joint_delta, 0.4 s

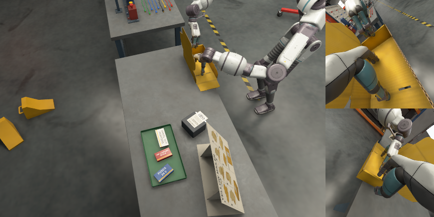R joints 89 48 -73 92 98 -56 -55, 751 -147 892, 16 2 -99, 7 100 3, 37, tips 22 31 153, 31 92 156, 5 84 152. L joints 72 30 -52 84 74 -65 -46, 779 57 820, 13 1 -99, -18 98 -2, 119, tips 22 12 151, 29 -130 153, 6 -131 155. Torso joints 469. Base. Camera 1249 1320 2149, -7 -58 -81, -97 22 -8

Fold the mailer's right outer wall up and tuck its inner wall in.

R505496496492495488506507t499494500i499498498m500511505 L499495496488500498493488t504496501i500500500m502504501 T499 B500500500
